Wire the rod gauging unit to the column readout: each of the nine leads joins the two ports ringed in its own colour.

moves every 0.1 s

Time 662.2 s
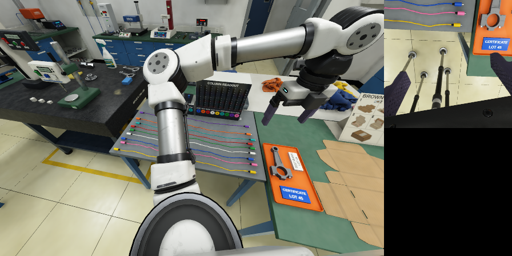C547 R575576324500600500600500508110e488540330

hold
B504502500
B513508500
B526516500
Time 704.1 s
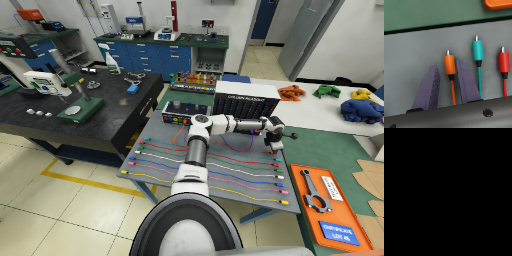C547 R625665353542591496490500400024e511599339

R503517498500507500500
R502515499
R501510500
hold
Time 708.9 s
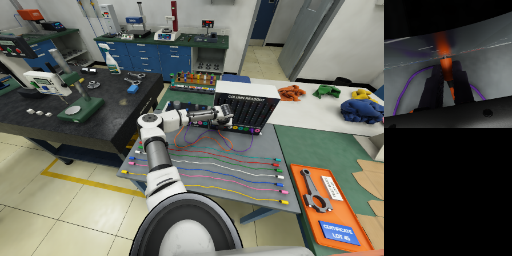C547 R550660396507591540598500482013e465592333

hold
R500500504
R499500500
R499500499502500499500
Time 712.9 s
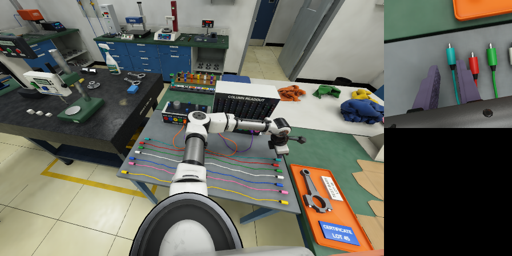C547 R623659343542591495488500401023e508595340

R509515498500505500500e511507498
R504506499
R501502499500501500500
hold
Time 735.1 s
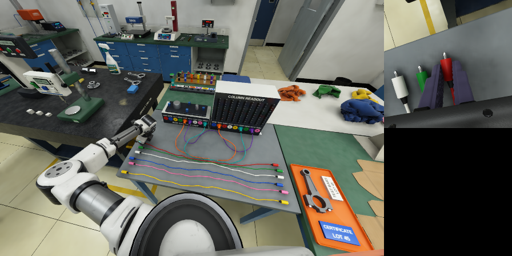C547 R425670374460591513530500596013e418591284

R507467509500511500500e498480500
R510460512500515500500e498474500
R512463514500517500500
R514473515500518500500
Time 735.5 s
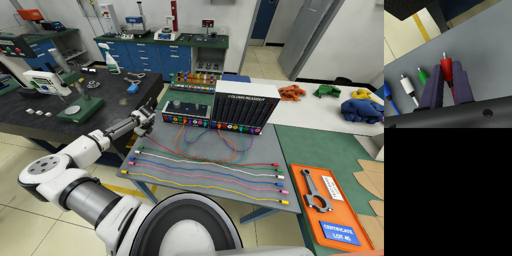C547 R429655379463590521548500588013e417582284

R515485515500518500500
R515493515500518500500
R515498514500518500500e500497504
R515500513500518500500e501499503
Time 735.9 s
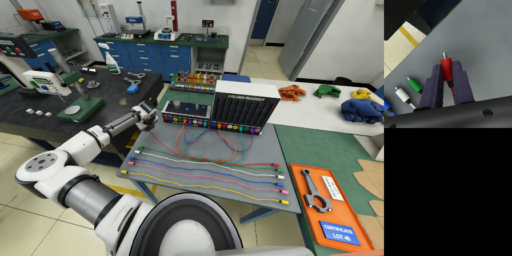C547 R436651385469590530570500572013e418580285

R515500513500518500500e500501503
R515501513500519499500e502500503
R515500514500519499500
R515499514500518500500
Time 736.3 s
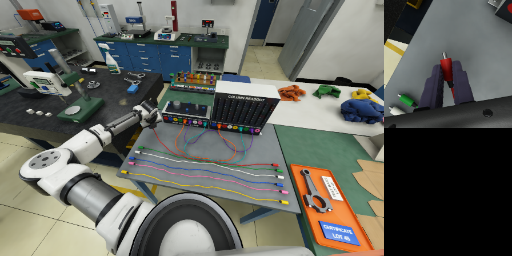C547 R441651390478591536585500553013e419580287

R516499513500518500500
R516500513500518500500
R516500513500518500500
R516500513500518500500e503502506
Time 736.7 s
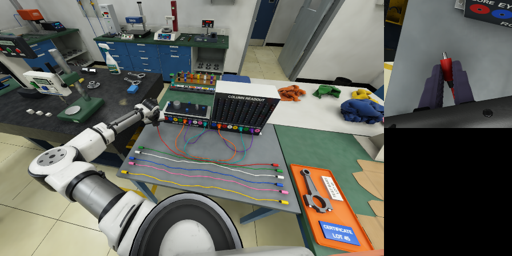C547 R449651396489591541597500525013e420582290

R515505515501518500500e504503508
R514512517500518500500
R510518518500516500500
R508520518500513500500
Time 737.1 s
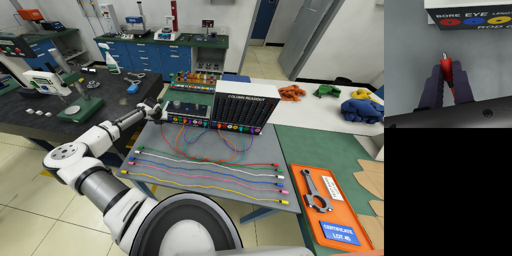C547 R455655403500591542600500499013e423585295

R505518514500509500500
R503513509500505500500
R501507504
R500502501500501500500
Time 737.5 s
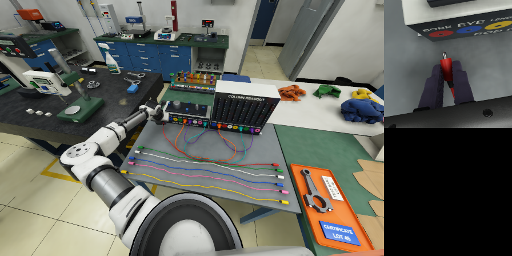C547 R457661407504591542599500490013e425590298

hold
hold
R500498508500505500500
R501497515500509500500e508498513
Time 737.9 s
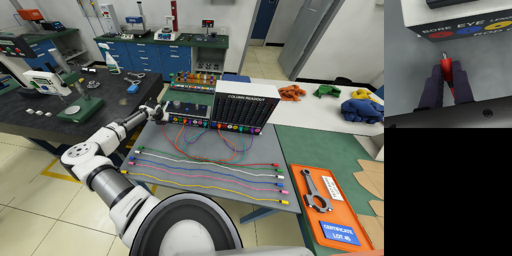C547 R457661409506591542599500486013e426590299

R502498516500507500500e509497514
R502498513e508501512
R503499514e509502513
R503499516e510502513
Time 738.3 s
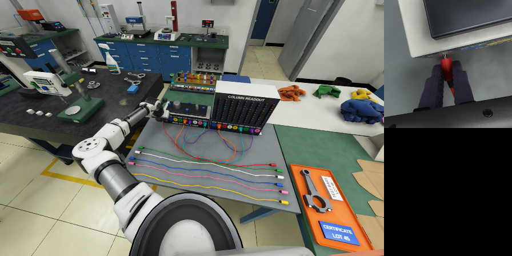C547 R458661415509591540598500480013e429590305

R503499513
hold
R500499505
R500499500
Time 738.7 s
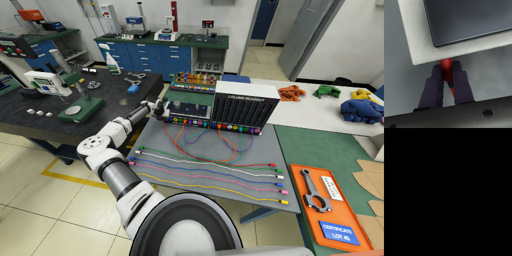C547 R458661416508591539598500480013e431590306

R500499499
hold
hold
R501499500500500500510
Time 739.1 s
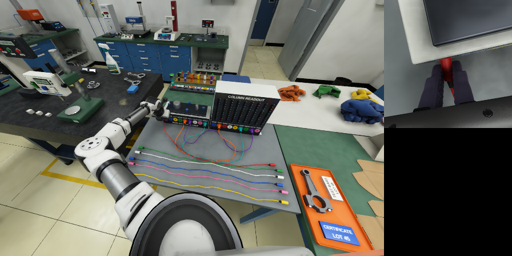C547 R458661415508591541598500480013e430591305

hold
hold
hold
hold
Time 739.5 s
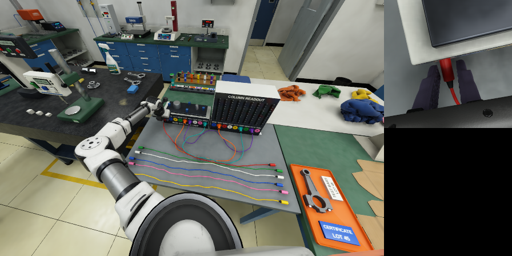C547 R458660415508591541598500480023e430590305

hold
hold
hold
R498492494500502500500
R499483487500505500500
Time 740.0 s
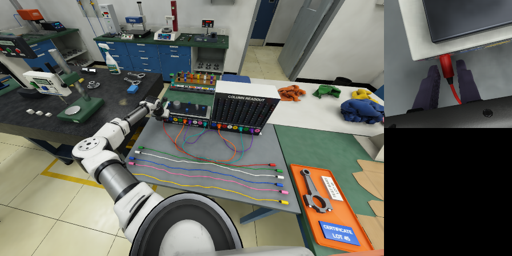C547 R457658414509591541598500478023e429590304

R503473479500508500500
R512468472500511500500e484481477
R527476470500512500500e488485482
R540488472500512500500e494491489
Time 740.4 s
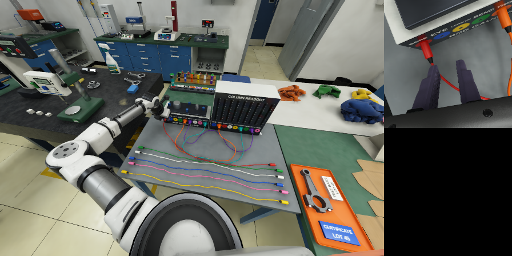C547 R465648402515591539593501463023e423584296

R548496475499511499500e498495497
R550500476499510499500e501496502
R551501477500510500500
R551501477500509500500
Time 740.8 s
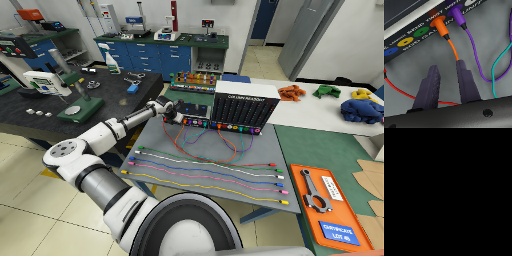C547 R487647392521591537586501450023e423582295

R551501477499509499500e505499509
R550501477500510499500e506498512
R550501477500510500500e508499514
R550500477500510500500e510500517
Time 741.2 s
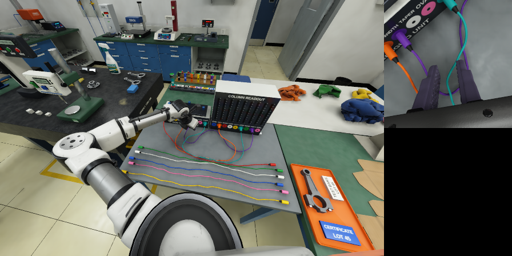C547 R508647381526591533579500438023e426581300

R550500477500510500500e512500519
R550501477500510500500
R550501477500509500500
R550501477500509499500e520500523
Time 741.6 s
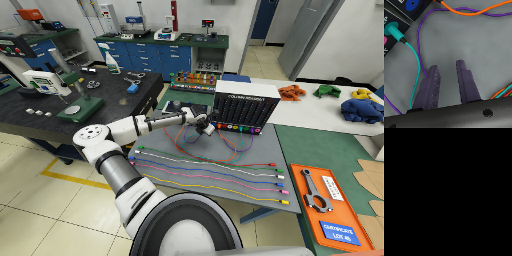C547 R530647371530591529569501428023e432582309

R550501477499510499500
R549500477500510500500
R550501477500510500500
R550501477500510500500e529504525
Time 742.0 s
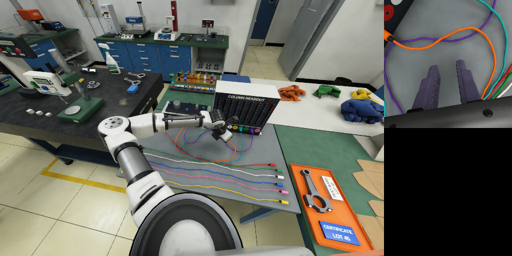C547 R548648362534591525559500419023e443583319

R550500477500509500500e532502525
R550500476500509500500e535501524
R550501477500510499500e539503523
R549501477500510499500e540502521
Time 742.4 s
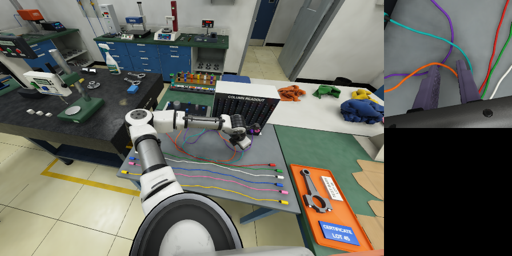C547 R572648351538591519545500411023e458584330

R549500477500510500500
R550500477500509500500
R550501476500509500500
R549503477500510500500e546503512
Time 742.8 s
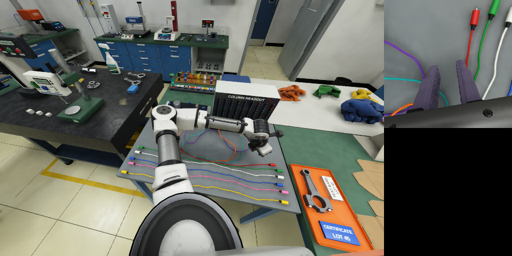C547 R594649340540591514532500405023e478586338

R548509479500512499500e545505509
R545517483500513499500e541509506
R535525489500512500500
R525527496500511500500
